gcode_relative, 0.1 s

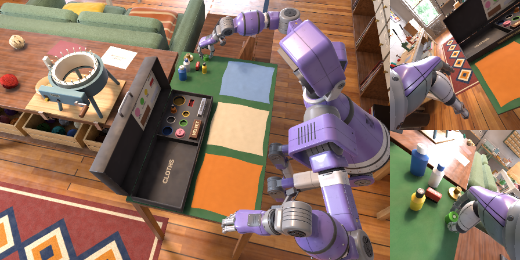R 595 -438 27, 0 0 -100, 100 -9 0, 26, tips 15 25 125, 24 66 126, 6 67 126, -10 40 66. L 325 482 208, 0 0 -100, -100 0 0, 96, tips 15 12 123, 21 -106 124, 4 -106 125, -13 -107 122. Base. Camera 401 717 1096, 13 -53 -84, -98 -18 -4

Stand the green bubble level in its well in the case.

T1 G91 G1 X0.0 Y0.0 Z0.0 A0.0 B0.0 C0.0 S23.7
T1 M100 (thumb) 0.0 -2.7 0.1
T1 M100 (index) 0.0 1.7 0.1
T1 M100 (middle) 0.0 -1.7 0.0
